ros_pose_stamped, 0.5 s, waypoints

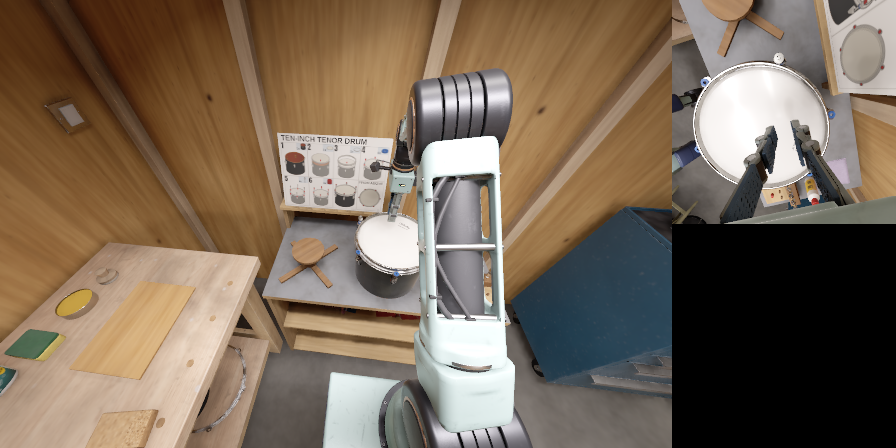R 592 11 279, 0 0 -100, 100 -2 0, 25. Base. Camera 1 144 808, 70 7 -71, 11 -99 0
pose: {position: {x: 0.5917, y: 0.0111, z: 0.2791}, orientation: {x: 0.713, y: 0.702, z: -0.001, w: 0.002}}
gripper: {position: 0.0247}
base: {forward: 0.0000, left: 0.0000, turn_left: 0.000}

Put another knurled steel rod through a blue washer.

pose: {position: {x: 0.5631, y: -0.1130, z: 0.2615}, orientation: {x: 0.234, y: 0.972, z: 0.000, w: -0.002}}
base: {forward: -0.0001, left: 0.0000, turn_left: 0.000}
